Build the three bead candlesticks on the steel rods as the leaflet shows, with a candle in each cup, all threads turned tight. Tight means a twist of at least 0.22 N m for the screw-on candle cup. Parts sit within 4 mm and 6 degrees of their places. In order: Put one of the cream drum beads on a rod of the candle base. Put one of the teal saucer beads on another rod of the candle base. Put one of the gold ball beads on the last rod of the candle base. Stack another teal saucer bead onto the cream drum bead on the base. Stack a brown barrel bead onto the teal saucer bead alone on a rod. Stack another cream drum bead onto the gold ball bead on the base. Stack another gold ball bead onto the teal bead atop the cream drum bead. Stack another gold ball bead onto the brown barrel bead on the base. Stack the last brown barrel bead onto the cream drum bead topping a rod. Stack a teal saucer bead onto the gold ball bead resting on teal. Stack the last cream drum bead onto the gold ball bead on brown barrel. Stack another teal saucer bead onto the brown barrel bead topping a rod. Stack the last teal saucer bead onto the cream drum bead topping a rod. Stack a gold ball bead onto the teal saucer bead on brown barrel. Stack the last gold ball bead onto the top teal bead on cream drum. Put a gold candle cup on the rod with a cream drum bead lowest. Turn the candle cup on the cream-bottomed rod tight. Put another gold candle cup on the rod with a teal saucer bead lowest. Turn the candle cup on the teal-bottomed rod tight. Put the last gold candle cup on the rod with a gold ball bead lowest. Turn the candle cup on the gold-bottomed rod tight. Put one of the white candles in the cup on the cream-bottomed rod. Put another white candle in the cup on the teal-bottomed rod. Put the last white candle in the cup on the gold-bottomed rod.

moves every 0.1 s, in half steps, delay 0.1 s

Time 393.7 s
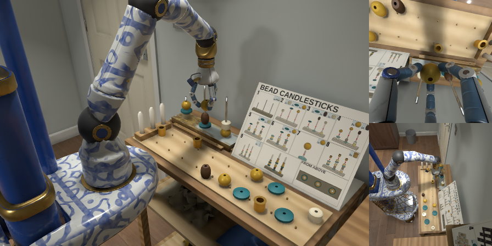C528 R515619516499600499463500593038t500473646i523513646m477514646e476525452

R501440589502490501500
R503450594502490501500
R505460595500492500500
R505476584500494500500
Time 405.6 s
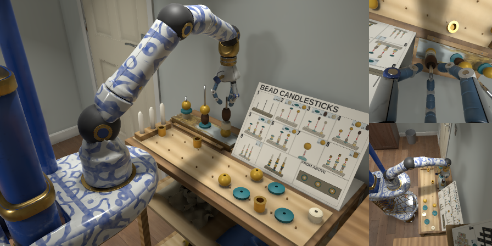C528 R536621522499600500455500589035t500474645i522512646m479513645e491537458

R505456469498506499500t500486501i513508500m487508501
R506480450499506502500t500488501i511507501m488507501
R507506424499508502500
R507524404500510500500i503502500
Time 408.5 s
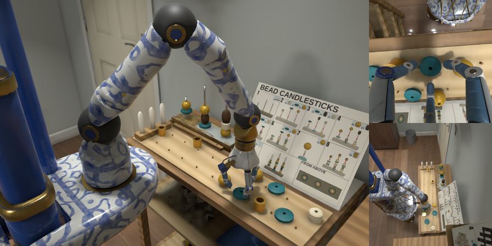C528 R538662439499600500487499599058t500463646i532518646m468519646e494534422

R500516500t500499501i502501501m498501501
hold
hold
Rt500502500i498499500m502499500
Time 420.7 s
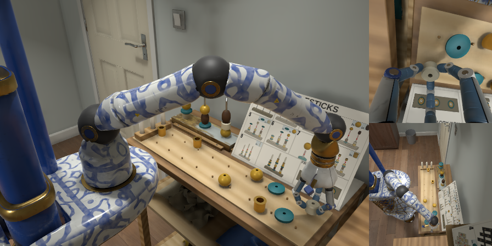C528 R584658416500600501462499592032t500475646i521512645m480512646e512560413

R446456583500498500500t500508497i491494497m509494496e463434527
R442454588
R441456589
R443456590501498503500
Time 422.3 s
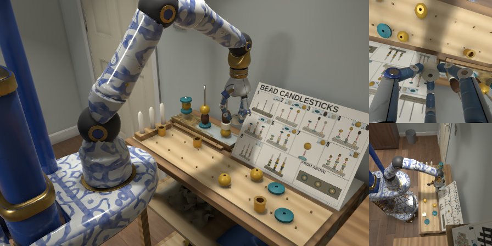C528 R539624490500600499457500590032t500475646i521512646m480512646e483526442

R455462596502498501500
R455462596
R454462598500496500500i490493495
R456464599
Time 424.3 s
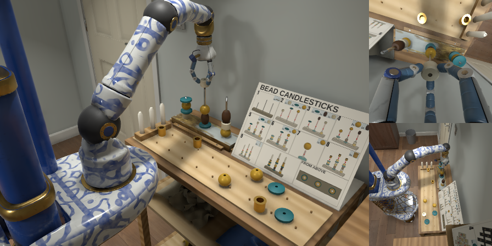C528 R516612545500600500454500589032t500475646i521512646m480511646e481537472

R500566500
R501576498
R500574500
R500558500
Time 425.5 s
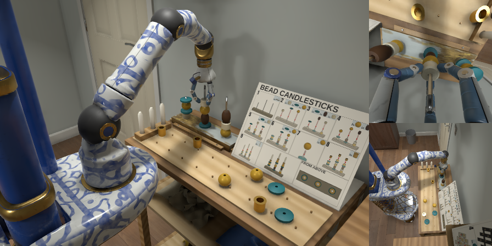C528 R516633545500600500454500589032t500475646i521512646m480511646e486542474

R500472500t500499500i501500500m499500500
R500446500t500499500i501501500m499501500
R502420496500498500500t500498500i501501500m498501500
R503406493498496499500t500501500i499500500m500500499
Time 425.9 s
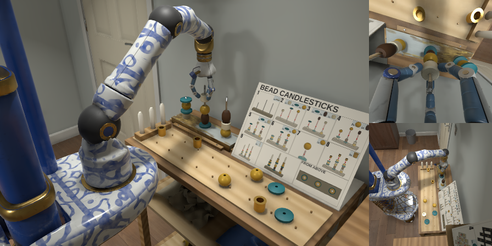C528 R516625545500600500454500589035t500473646i523513646m479512646e485541473

R507410481498494499500t500497500i502501500m498501500
R512428466499492502500t500491500i508504500m491505500
R522454442499492502500t500486500i513507500m486508501
R532476422499492502500
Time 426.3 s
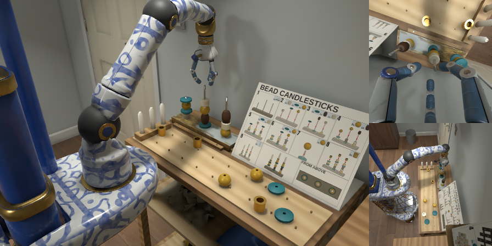C528 R518609540500600500450500587046t500467646i526515646m474514646e482535469

R538498409500490500500
R544512401500488500500m497502500
R546526400497486501500
R546534402497486501500
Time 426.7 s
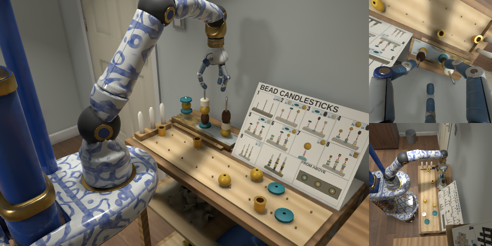C528 R526609521500600501443499582065t500459646i535520646m465520646e481529456

R546538405497486501500
R546540405500486500500
R546544407500486500500
R547546407498486499500
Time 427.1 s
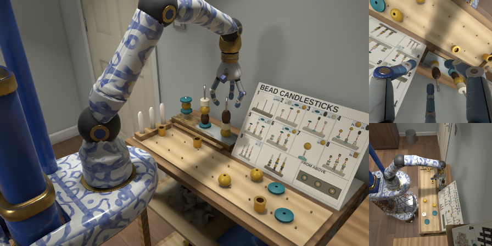C528 R537619498499600501434499575066t500459646i535520646m465520646e483527445

R547546409498486499500
R547548409500486500500
R548550410500486500500
R548552410498486499500e535522459
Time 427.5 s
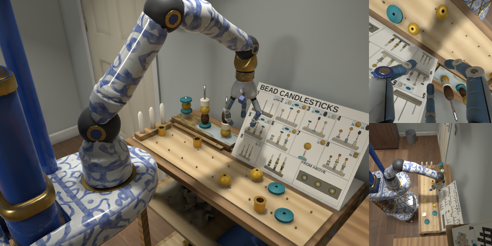C528 R547629480499600501427499568066t500459646i535520646m465520646e488529437

R549552413498486499500
R549552413500486500500
R549552414500488500500
R549554414501488498500
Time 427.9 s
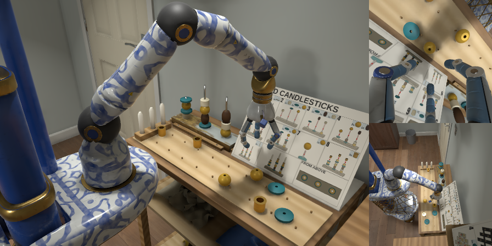C528 R556639464499600501421498561066t500459646i535520646m465520646e494534431

R547556418499490497500
R543554423498490499500
R533546443
R522536462501496498500
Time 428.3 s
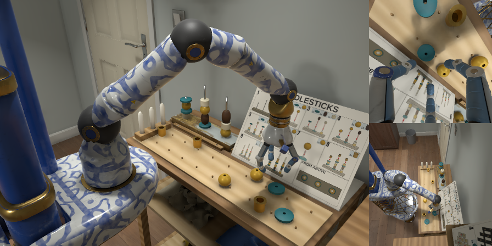C528 R566650447499600501416499555066t500459646i535520646m465520646e502542423

R510520483
hold
R500498500498500499500
hold
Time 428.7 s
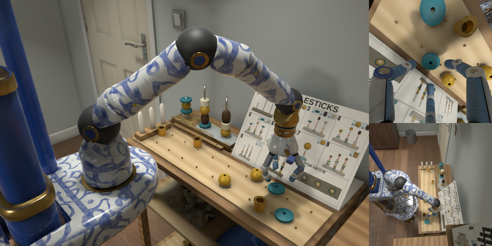C528 R568654444499600501416499554066t500459646i535520646m465520646e504546420

hold
R500520500
R500540500t500502500i498499500m502499500
R500548500
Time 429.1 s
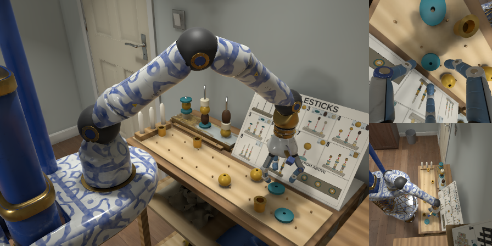C528 R568657444499600500416499554065t500459646i535520646m465520646e506548421

R500546500t500505499i494497499m507496499
R499538502t500503500i497499500m502499500
R499530502t500503500i496498500m504498500
R498516499t500501501i500500501m499501501
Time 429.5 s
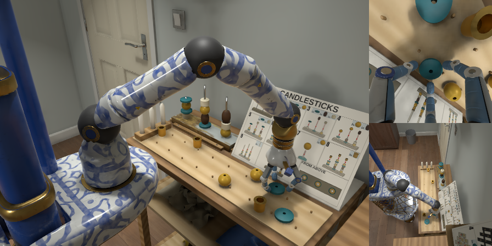C528 R568666444499600500416499554056t500463646i531518646m469518646e509552421

hold
hold
Rt500503500i498499500m503498500
Rt500506500i496497500m505497500
Ri496497500
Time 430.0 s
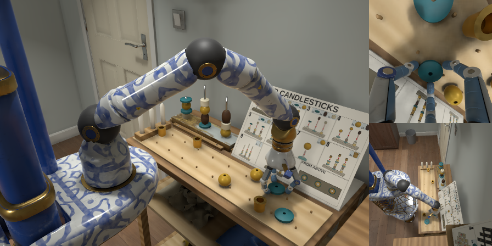C528 R568666444499600500416499554054t500465647i530518647m470518647e509552421

Rt500505500i496497500m505497500
Rt500503499i497498499m504498499
Rt500506498i492496497m508495497
Rt500509496i488493495m512493495
hold
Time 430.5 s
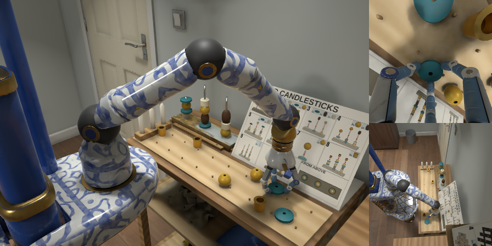C528 R568666444499600500416499554048t500468647i528516647m473516647e509552421

R500496500t500509497
R501478503
R498458508
R490440526500502500500
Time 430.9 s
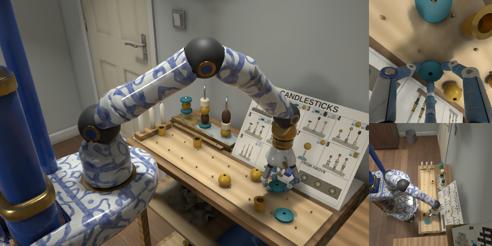C528 R568662445500600500416499554047t500468646i528516646m473516646e508550421

R481428546
R474422565500502500500
R470424574
R468426578499502502500
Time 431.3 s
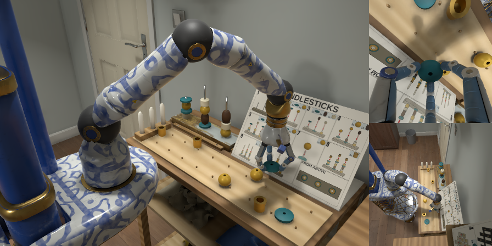C528 R563647456500600500417500555047t500468646i528516646m473516646e501540427

R467430581501502503500
R468432584502504501500
R468436584
R464438587499502502500
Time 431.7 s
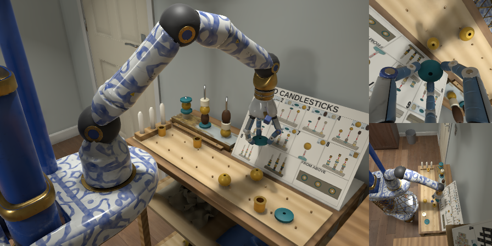C528 R556632474500600501418500557047t500468646i528516646m473516646e494534434

R464440587499504502500
R465444590
R464448591502502501500
R463452593500502500500
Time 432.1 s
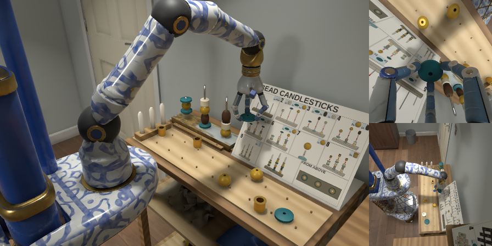C528 R549622490500600500419500558047t500468646i528516646m473516646e490531440

R462456595500504500500
R462462597
R462470597
R467482586502502501500
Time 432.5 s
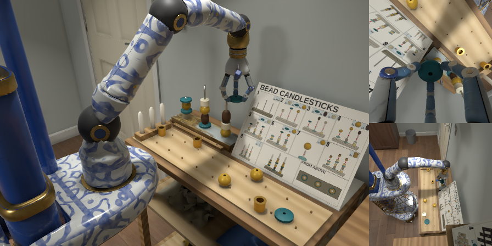C528 R541613510500600500420500560047t500468646i528516646m473516646e488532449

R472494569
R482506543
R491510520500500500500
hold
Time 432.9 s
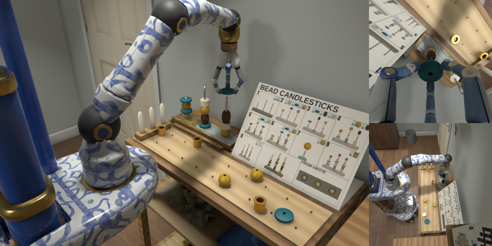C528 R536613522499600500420500561047t500468646i528516646m473516646e489535458

R500502500
hold
R500500500
R500502500
R500512500
R500524500
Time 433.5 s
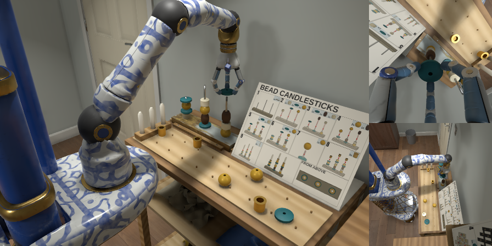C528 R536614523499600500421500561047t500468646i528516646m473516646e489535458

R500530500
R501536498
R501550498503500499500
R500564500
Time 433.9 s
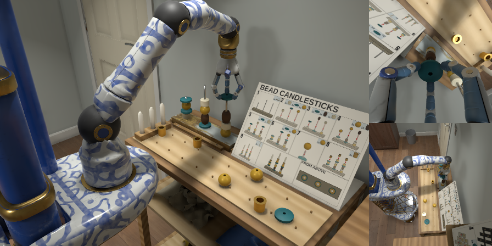C528 R536619523499600500421499561047t500468646i528516646m473516646e490536459

R500560500
R500542500i490492496m510493496
R498520499
hold
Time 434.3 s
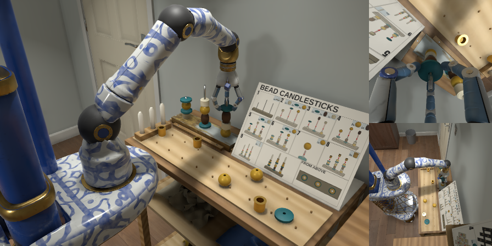C528 R536631523499600501421499561047t500468646i528516646m473516646e492539460

R500500500
hold
Rt500507498i492495497m507495497
R500498500t500502499i497498499m502498499
R500494500t500499500i501500500m499500500
